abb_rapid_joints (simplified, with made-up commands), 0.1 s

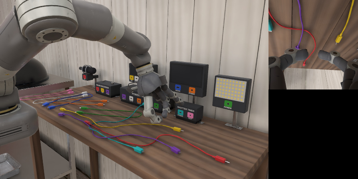R joints 91 63 86 117 -116 90 -10, 502 -330 82, 14 -34 -93, 98 21 7, 21, tips 0 -23 158, 30 125 157, 0 21 160, -30 125 157. Torso joints 718. Base. Camera -116 -783 392, 70 67 -25, 69 -72 0
MoveAbsJ [90.8,62.9,86.0,117.1,-116.2,90.4,-10.1], v10, fine, tool0;
g_MoveTo 21.4;
Set_thumb [0.0,-23.4,158.1];
Set_index [30.3,124.9,156.8];
Set_middle [0.0,21.4,160.4];
Set_ring [-30.3,124.9,156.9];
Set_torso [717.6];
Set_base [0.0,0.0,0.0];

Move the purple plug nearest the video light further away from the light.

MoveAbsJ [92.1,63.3,83.0,113.1,-117.1,93.7,-2.4], v400, fine, tool0;
g_MoveTo 21.3;
Set_thumb [0.0,-23.3,158.2];
Set_index [30.3,125.3,156.4];
Set_middle [0.0,21.2,160.3];
Set_ring [-30.3,125.2,156.6];
